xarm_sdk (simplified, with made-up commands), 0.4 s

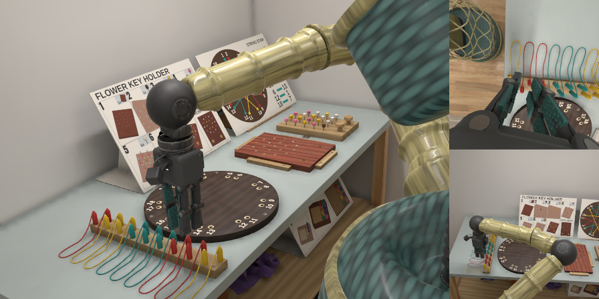R 560 -168 128, 0 0 -100, 98 -18 0, 22. Camera -7 452 618, 55 -74 -39, -82 -57 -6
arm.set_servo_cartesian([560.2, -168.2, 128.2, -179.8, 0.2, 79.4])
arm.set_gripper_position(166)

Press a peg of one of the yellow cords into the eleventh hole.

arm.set_servo_cartesian([544.4, -170.5, 69.9, -179.8, 0.1, 79.4])
